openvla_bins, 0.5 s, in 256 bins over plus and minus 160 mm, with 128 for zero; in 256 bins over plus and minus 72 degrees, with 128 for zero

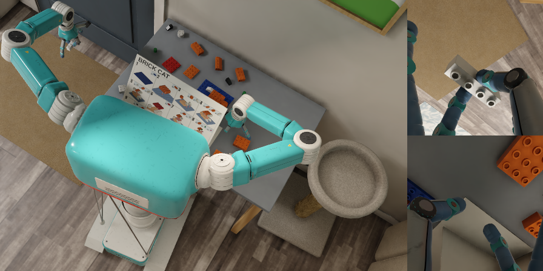R 115 -44 1836, -19 32 93, -58 73 -37, 31, tips 0 -22 123, 96 0 109, 0 22 123, -94 0 110. L -587 -411 1925, -11 39 92, 90 43 -8, 9, tips 0 11 122, 76 0 122, 0 -11 122, -76 0 121. Base. Camera 1732, 11 -39 -92

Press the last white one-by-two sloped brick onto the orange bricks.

136 209 108 111 149 121 54 128 126 130 129 128 127 128 131 130 128 128 128 128 128 128 128 128 128 0 128 128 128 128 128 128 128 128 128 128 128 128 128 128 128
